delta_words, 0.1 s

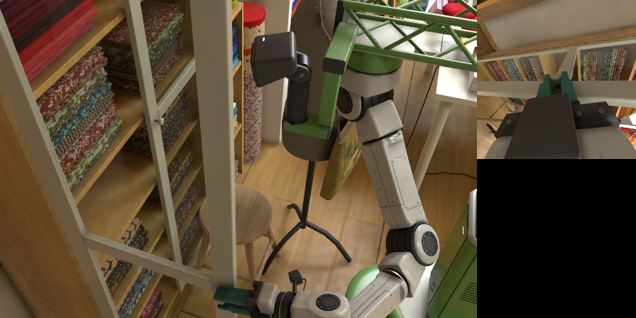R -38 903 495, -91 27 32, -25 -96 10, 23. Camera 1929, 0 71 71, 100 1 0

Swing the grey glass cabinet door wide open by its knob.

R left 1 tipaway 0 open 21
